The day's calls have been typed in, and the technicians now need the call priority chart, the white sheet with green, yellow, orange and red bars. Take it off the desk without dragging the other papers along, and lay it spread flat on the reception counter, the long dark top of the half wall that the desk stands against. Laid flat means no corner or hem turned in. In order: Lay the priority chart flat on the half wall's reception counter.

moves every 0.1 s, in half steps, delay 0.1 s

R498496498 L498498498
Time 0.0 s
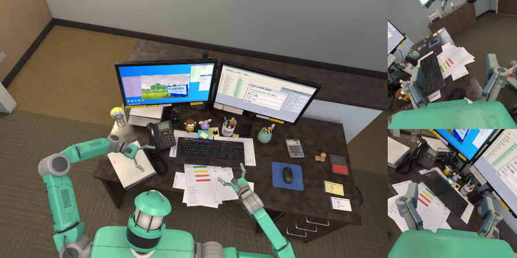C555 R568806395464533587583469546116e630825285 L462824418592525471465520408116e367767376

B497497500
B488489500
B477477500
B467467499
B461461499
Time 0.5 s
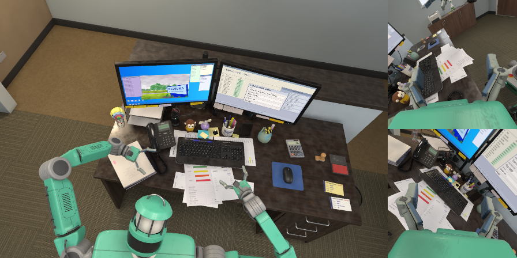C555 R571805389464533587583468546116e634826280 L466825412592524470466520408116e371767371

B458458499
B460461499
B465467499
B474477499
B486488499
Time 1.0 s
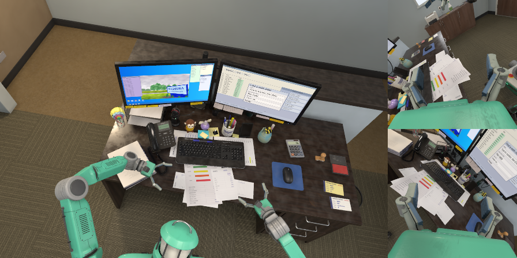C555 R594806368464533587583470546116e653826259 L489824390592526470465519408116e391767351

hold
hold
hold
hold
hold
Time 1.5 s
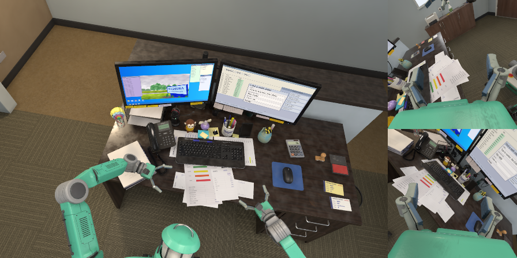C555 R593805366464533587583469546116e656824256 L487825389592524470465520408116e392768347

hold
hold
hold
L496496498
hold
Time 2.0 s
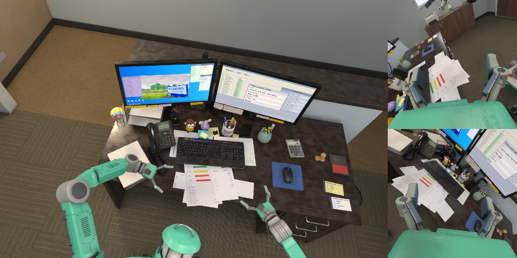C555 R595806366464533587583469546116e656825256 L489824389592525470465519408116e393767347

R498498500500500500460 L498500498502500500460
R498508506498500500460 L502506494506498502460
R495522516494498500460 L507514490510496505460
R490542531488496499500 L509526484518492509500
R487558543484496497500 L513536481523490511500
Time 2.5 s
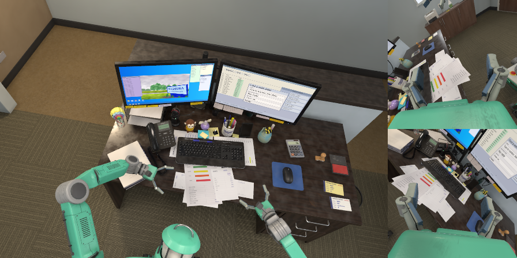C555 R594809368463535586583470548114e656824256 L490827388592528473466523409114e393767347

R487570547482496497460 L515544477529486514460
R487574549482496499460 L517546475531486516460
R487576551482496499460 L517548475531486516464
R485574551482494497460 L517546477531486516500
R485574551480494497460 L517548477531486516500
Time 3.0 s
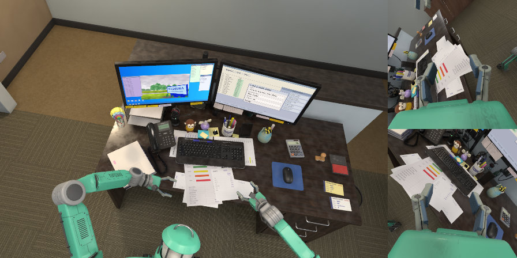C555 R591829382461549578580478555072e658809267 L495839382589544493472543414058e391765345

R487574551480496497460 L517546475531488516500
R487574551482496499462 L517548475531488516500
R487574553482496499500 L515550475531486516500
R487574553480496497500 L515548475531486516500
R485574551480494497500 L515546477531486516500
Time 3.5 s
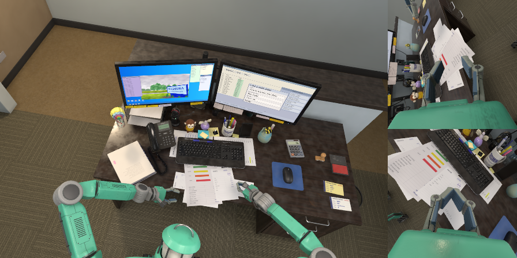C555 R588849396458562566577487562000e653791287 L500852376582555517474561425040e385777348

R485572551482494497500 L515546479531486514500
R487572549482496499500 L517546477531486514500
R487566543484496499500 L517548477531486514500
R490560533488498499500 L519552479531486514500
R493552524492498498500 L519564481531486516500
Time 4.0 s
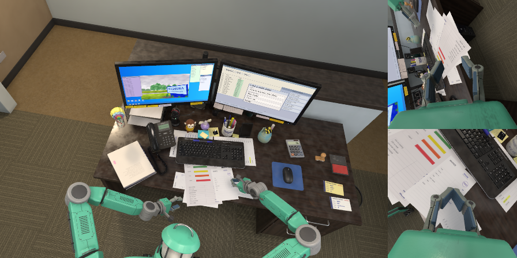C555 R585868409456573553574496567000e644791309 L505865371571557542473576442040e387800355

R493546516492498498500 L519572485531486516500
R493540512494498500500 L517576489529486514500
R494534508496500500500 L515574491527488512500e566582508
R494524506496500500500 L510556493520490509500e548564503
R494514504 L506536494514494507500
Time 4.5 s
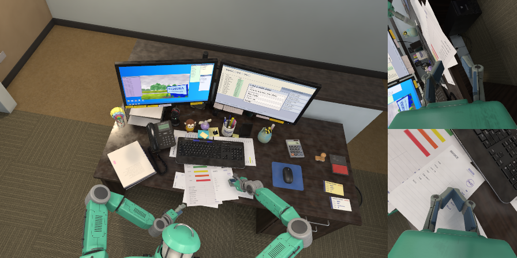C555 R584880413456576548573500568000e640798318 L510884368558552563468586459040e404819360

L502514496
hold
hold
hold
hold
hold
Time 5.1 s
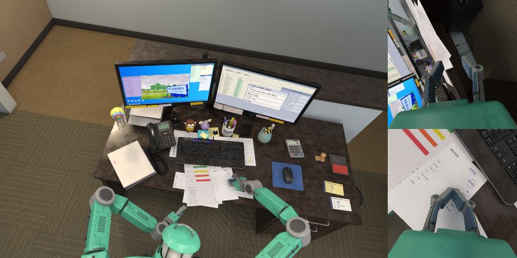C555 R584882413456576547573500568000e639799320 L511887367556550566468587462040e409825360

R498494496
R498492496 L498494498
hold
L498496498
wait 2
R498502498
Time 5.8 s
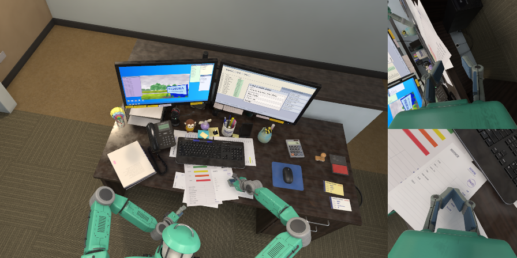C555 R584881413456576547573500568000e639799319 L510887367556550566467587462040e409824360

R500518498
R500526498
R498518498
R498500498
hold
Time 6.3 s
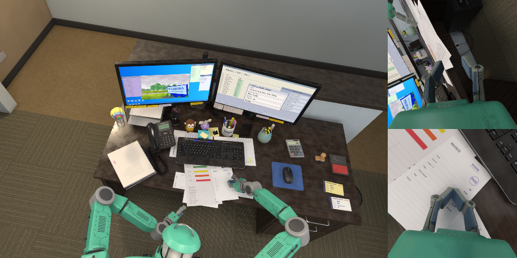C555 R584886413456576547573500568000e638801320 L511887367556550566467586462040e409824360

hold
hold
L510500503
R498498498 L522504505
R498500498 L535508510
L539508514
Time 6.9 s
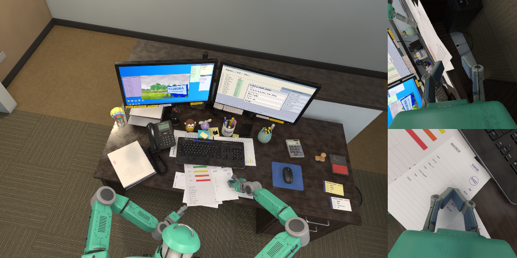C555 R584885413456576547573500568000e639801320 L513888368556550566468587462040e411825360

R498498498 L533506522
L518500527
R496500498 L508490527
L503480520
L499470510
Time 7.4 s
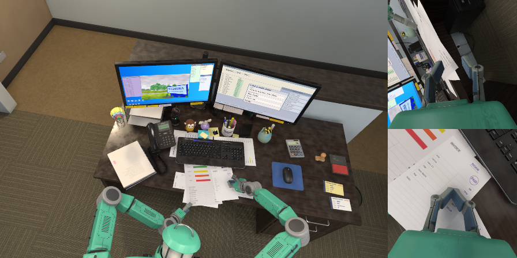C555 R584886413456576547573500568000e638802320 L520889374556550566468586462040e417825361

L498464504
L498462502500498498500
L500464506500496496500
L501474518498494492500
L502486530497492486500
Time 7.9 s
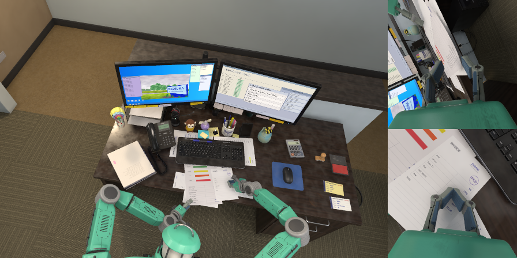C555 R584886413456576547573500568000e638801320 L520881376556549567469587461040e416819361

L516496529495490482500
L533496522493488482500
L547496511493488482500e538542494
R498502496 L556496505495488482500
L558498503495488482500
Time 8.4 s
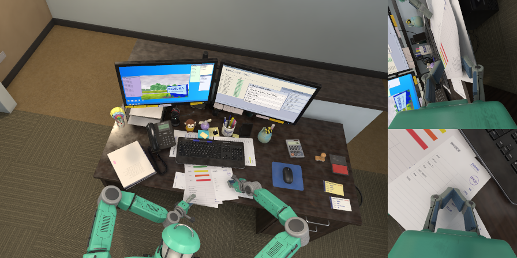C555 R584886413456576547573500568000e638801320 L527880382556545569486588455040e418825361

L560496503495488482500
L550496503495490484500
L538498500497492486500
L520496499
R498500498
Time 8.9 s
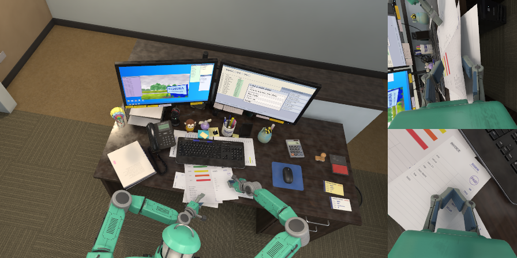C555 R584886413456576548573500568000e638801320 L540880384556540573503587450040e430833358

L498496500
L498498500500500500460
R498502496
hold
R498500496
hold
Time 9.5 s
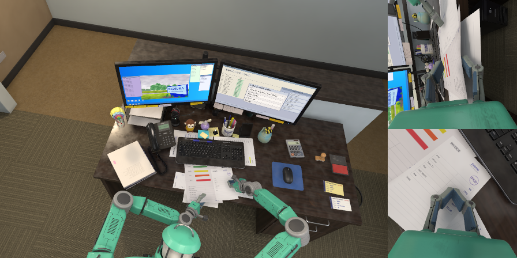C555 R584886413456576548573500568000e638801320 L541880384555540573504587450040e431834358

R498502498 L498496498
hold
hold
hold
hold
hold
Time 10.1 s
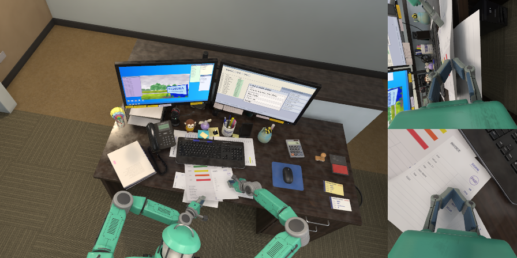C555 R584886413456576547573500568000e638802320 L541880384556540573504587450003e431834358

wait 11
L496490500498500500500
L494478502496500500500
L492462506494500500500
L488448507490500499500
L483438513488500499500
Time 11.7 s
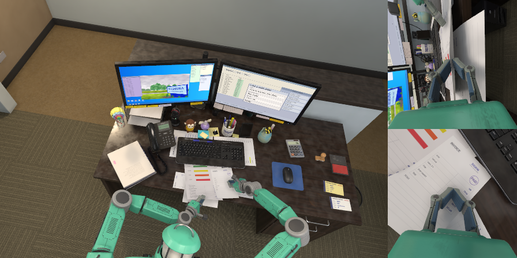C555 R584886413456576547573500568000e638802320 L541876384556541572504585448003e430831359

L481432519488500499500
L481428523488500497500e473454508
L478424527488500497500e472452506
L476424529488500499500e470444506
L474422529488500499500e472440504
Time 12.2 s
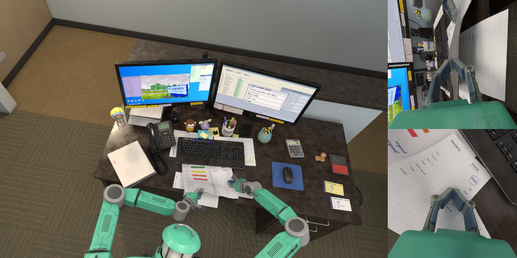C555 R584886413456576547573500568000e638801320 L536859389556548568506579439003e422819362

L470422528488500499500e468442502
L466416530490500499500
L462416528490500499500
L462412526492500500500
L461408522
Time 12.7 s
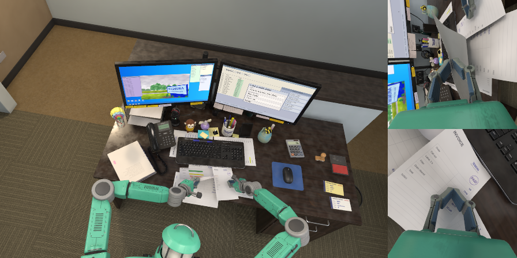C555 R584886413456576547573500568000e638802320 L528839397556554563506573432003e413803362

R498500496 L457406518496500500500e465450488
R498488496 L452410507
R498472496 L444414495498502500500
R502446492 L433420480500504500500
R511430483500500500540 L426428470500504500500
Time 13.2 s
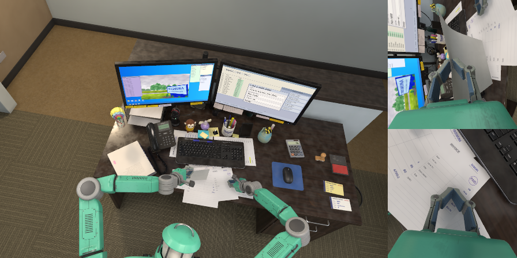C555 R584884413456576547573500568000e639800320 L517816401557556561506571430003e402789358

R528430466500498500540 L422430465500504500500
R543440448502498500540 L424432466498504500500
R558450435502498502540 L424432466498504500500e434482462
R564456428502498502540 L426432466500504500500e438488462
R568458426502496502540 L424434468500504500500
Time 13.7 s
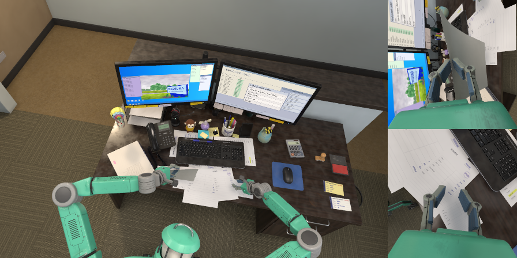C555 R593869403455576548573500569040e648796304 L498799393559555558503571429003e382780348

R566456424502496502540 L424432468500504500500
R568456424500498502537 L422432465500504502500
R568458424500498502500 L422432465500504502500
R564460428 L422434467498504500500
R558464435502496500500 L422432467498504500500
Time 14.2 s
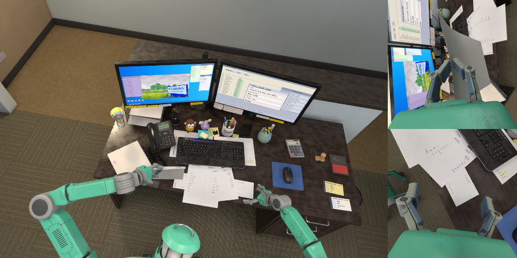C555 R611859384453574548572500570116e657804277 L478782384561555556500571430003e366777336

R545470450 L422432467500504500500
R530480466 L424434468500504500500e464504462
R513488483 L425436472500504500500e470506466
L431442474498504502500
L445454479
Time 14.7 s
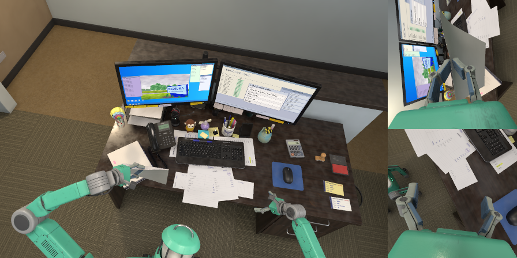C555 R621853373452573548570499571116e658812262 L459765376564555554498571430003e355777324

R500496498500500502500 L463468484500502500500
L482484493
R500498498500500500500
hold
hold
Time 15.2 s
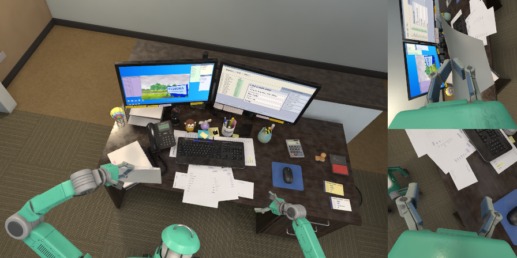C555 R621853373452573548570500571116e658812262 L451758373564556553497571429003e352777320

hold
hold
L496498498
hold
hold
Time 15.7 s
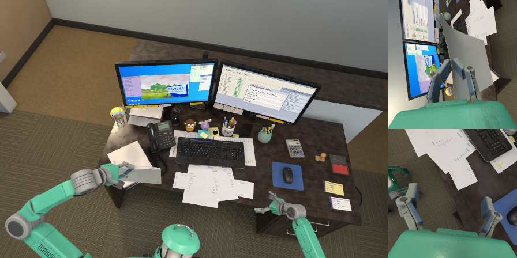C555 R621853373452573548570500571116e658812262 L451758373564556553497571429003e352777320

hold
hold
hold
hold
hold
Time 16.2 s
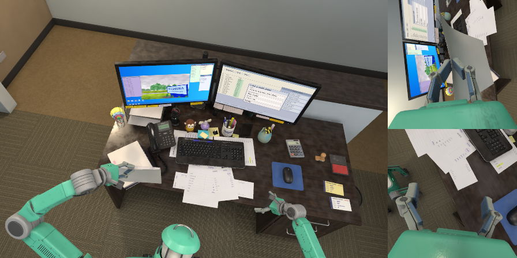C555 R621853373452573548570500571116e658812262 L451758373564556553497571429003e352777320

hold
hold
hold
B500504498
B500508496
B499514493
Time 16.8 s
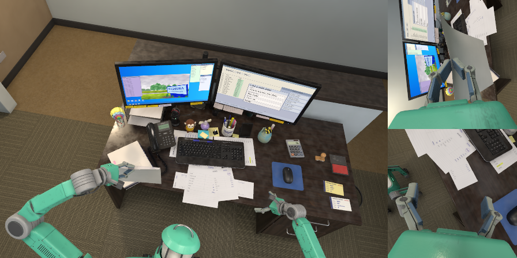C555 R621853372452573548570500571116e657812262 L451758373564556553496571429003e351777320

R492492500 B499518491
B499523489
B499526487
B498530485
B498534483
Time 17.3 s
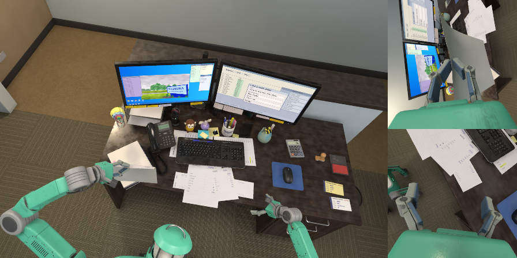C555 R615853368453573549573500569116e647812257 L445758375566556550494571430003e343777324

B499539481
B499543479
B498546478
B498550476
B499553474
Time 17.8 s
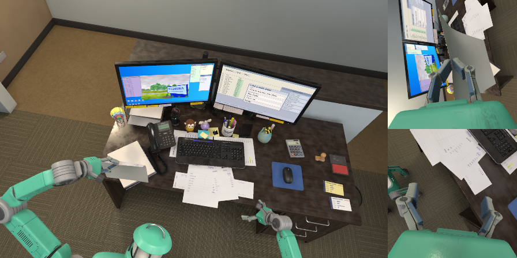C555 R602853360457573553577500563116e626812247 L432758378569556546489571430003e327777335

B499557472
B498560471
B498562470
B498565468
B498568466
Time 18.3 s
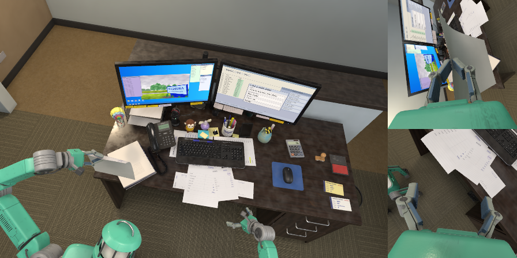C555 R581853350463573557583500555116e594812235 L414758385574556538482571432003e306777353

B498570466
B499572465
B499574464
B499576463
B498578462
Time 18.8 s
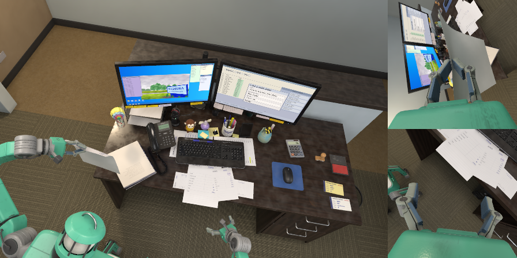C555 R555853341470573561590500544116e554812225 L394758396578556529474571434003e282777378

B498578461
B498579461
B499580461
B499579461
B499579461
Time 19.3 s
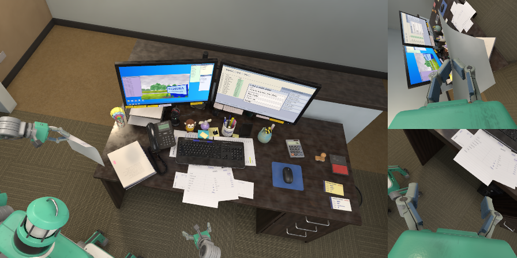C555 R525853334479573565595500532116e507812219 L373758411581556518465571439003e260777409

B498579461
B498580461
B498579462
B499578462
B499576463
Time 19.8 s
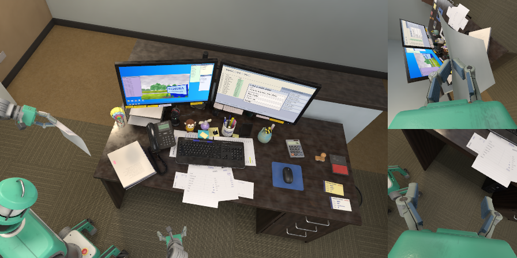C555 R493853331488573567598500518116e460812220 L354758429583556506457571444003e242777442

B499574464
B498573464
B498572465
B498569466
B499567467
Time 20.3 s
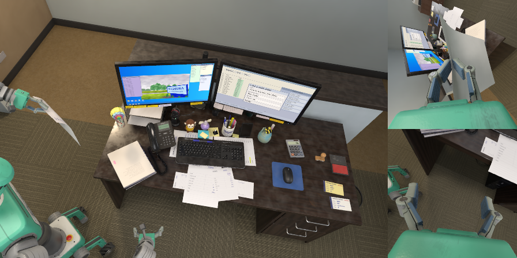C555 R464853333497573568600500505116e416812227 L339758448583556495450571450003e230777476

B499564468
B498561470
B498559471
B498556473
B499552475
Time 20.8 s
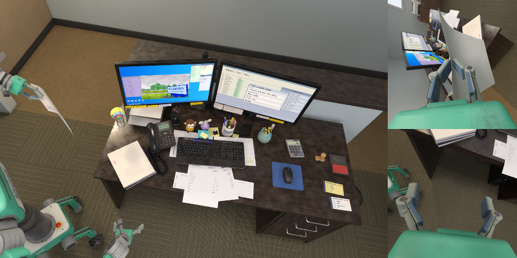C555 R439853338504573568600500494116e380812238 L328758466582556486445571456003e223777506

B498549476
B498545478
B498541480
B499537482
B499533484
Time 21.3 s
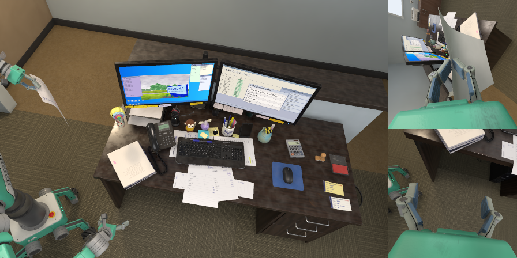C555 R421852343510573567599500485116e354812249 L320758481581555479441571461003e219777529

B499529486
B499524488
B499520490
B499516492
B500512494
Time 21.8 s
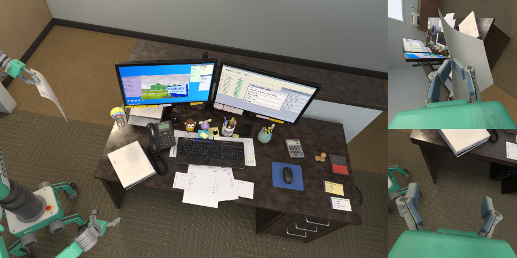C555 R411852347513573566598500480116e339812256 L317758490580555475439571464003e218777543

B500507496
hold
hold
hold
hold
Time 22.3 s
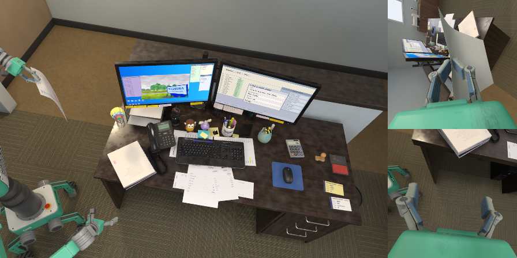C555 R408853348514573566598500479116e335812257 L317758491579555474439571465003e218777546

hold
hold
hold
hold
B501503499
B503507496
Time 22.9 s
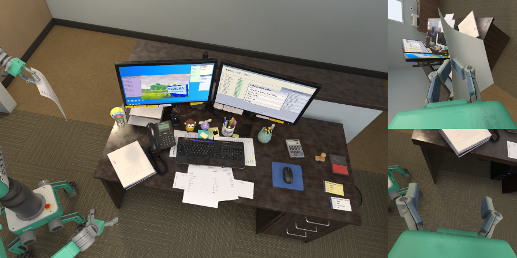C555 R409853348514573566598500479116e335812257 L317758491579556474439571465003e218777546

B506513493
B509518490
B511523487
B513528484
B516533481
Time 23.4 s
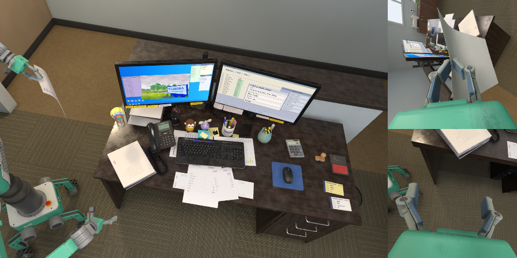C555 R407853351516573566597500477116e331812263 L319758497578556472438571466003e221777555

B519538478
B521542476
B523547473
B525551471
B527555469
